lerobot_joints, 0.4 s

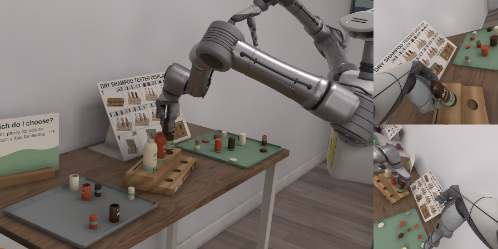R joints 62 99 -16 119 105 -88 32, 500 -399 1276, 0 0 -100, 97 24 0, 104, tips 9 -10 133, 25 112 135, 6 113 135, -11 113 131. L joints 112 30 -111 94 90 -22 37, 678 -111 987, 0 -1 -100, -57 82 -1, 36, tips 14 -25 134, 27 -77 135, 7 -77 135, -11 -47 60. Torso joints 679. Base. Camera 214 1503 1497, 23 -93 -28, -96 -26 7
{"right_j1.pos": 62.2, "right_j2.pos": 99.0, "right_j3.pos": -16.2, "right_j4.pos": 119.4, "right_j5.pos": 105.3, "right_j6.pos": -87.8, "right_j7.pos": 32.5, "right_grip.pos": 100, "right_thumb_x.pos": 8.8, "right_thumb_y.pos": -10.0, "right_thumb_z.pos": 133.1, "right_index_x.pos": 24.9, "right_index_y.pos": 112.4, "right_index_z.pos": 134.9, "right_middle_x.pos": 6.5, "right_middle_y.pos": 112.8, "right_middle_z.pos": 135.3, "right_ring_x.pos": -11.4, "right_ring_y.pos": 113.2, "right_ring_z.pos": 131.3, "left_j1.pos": 111.6, "left_j2.pos": 30.5, "left_j3.pos": -111.3, "left_j4.pos": 94.1, "left_j5.pos": 90.4, "left_j6.pos": -22.4, "left_j7.pos": 37.1, "left_grip.pos": 35, "left_thumb_x.pos": 14.3, "left_thumb_y.pos": -24.6, "left_thumb_z.pos": 133.8, "left_index_x.pos": 26.5, "left_index_y.pos": -76.9, "left_index_z.pos": 135.4, "left_middle_x.pos": 7.0, "left_middle_y.pos": -76.9, "left_middle_z.pos": 135.0, "left_ring_x.pos": -11.2, "left_ring_y.pos": -46.9, "left_ring_z.pos": 60.4, "t1.pos": 678.8, "forward.pos": 0.0, "left.pos": 0.0, "turn_left.pos": 0.0}

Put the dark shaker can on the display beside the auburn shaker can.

{"right_j1.pos": 62.0, "right_j2.pos": 99.1, "right_j3.pos": -16.2, "right_j4.pos": 119.5, "right_j5.pos": 105.3, "right_j6.pos": -87.6, "right_j7.pos": 32.5, "right_grip.pos": 100, "right_thumb_x.pos": 8.8, "right_thumb_y.pos": -9.9, "right_thumb_z.pos": 133.1, "right_index_x.pos": 24.9, "right_index_y.pos": 112.2, "right_index_z.pos": 134.9, "right_middle_x.pos": 6.5, "right_middle_y.pos": 112.7, "right_middle_z.pos": 135.4, "right_ring_x.pos": -11.4, "right_ring_y.pos": 113.1, "right_ring_z.pos": 131.4, "left_j1.pos": 110.4, "left_j2.pos": 29.5, "left_j3.pos": -114.1, "left_j4.pos": 94.3, "left_j5.pos": 84.3, "left_j6.pos": -19.7, "left_j7.pos": 43.0, "left_grip.pos": 21, "left_thumb_x.pos": 15.3, "left_thumb_y.pos": -46.6, "left_thumb_z.pos": 128.8, "left_index_x.pos": 24.0, "left_index_y.pos": -64.3, "left_index_z.pos": 132.5, "left_middle_x.pos": 6.6, "left_middle_y.pos": -66.2, "left_middle_z.pos": 131.8, "left_ring_x.pos": -11.1, "left_ring_y.pos": -46.3, "left_ring_z.pos": 60.3, "t1.pos": 679.7, "forward.pos": 0.1, "left.pos": 0.0, "turn_left.pos": 0.0}
